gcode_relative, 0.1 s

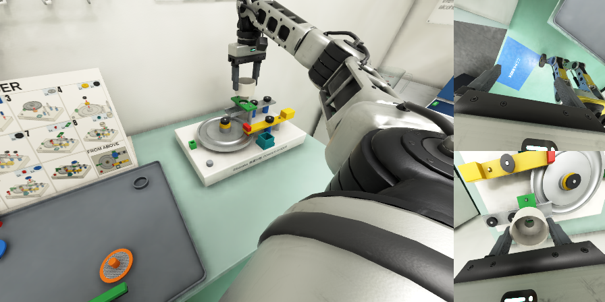R 458 -541 189, 0 1 -100, 26 97 0, 68. L 215 440 197, 0 0 -100, 0 -100 0, 110. Base. Head -47 42. Camera 97 -61 422, 51 -55 -67, -73 -68 0

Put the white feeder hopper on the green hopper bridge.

T1 G91 G1 X0.7 Y-0.5 Z-2.2 A0.0 B0.0 C0.0 S55.7
